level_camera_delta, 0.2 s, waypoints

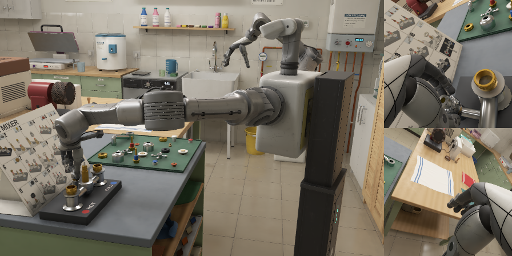R 231 226 1919, 0 100 0, -86 0 52, 104, tips 9 -10 133, 25 112 135, 7 113 135, -11 113 131. L -391 517 1192, 2 100 4, 45 3 -89, 36, tips 14 -23 134, 26 -73 135, 7 -77 135, -11 -45 63. Base. Camera 1464, 0 28 96, 100 -2 0

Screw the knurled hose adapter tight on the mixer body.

R500500500500500500500 L500500500500500500503t500499500i500494500m500498500r500502506 B500500500
